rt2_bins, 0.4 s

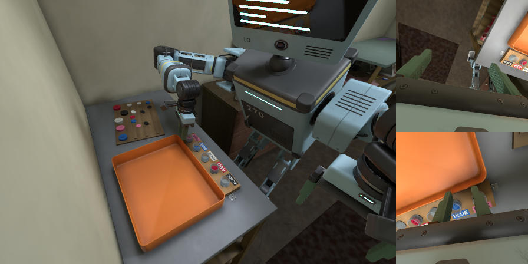R 419 -187 103, 14 -4 -99, -30 -95 0, 37. L 460 363 299, 0 1 -100, 0 -100 -1, 110. Base. Camera 748 319 628, -48 -59 -65, -78 62 3

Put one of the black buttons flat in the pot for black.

0 139 54 128 124 116 129 170 128 128 128 128 128 128 0 128 128 128
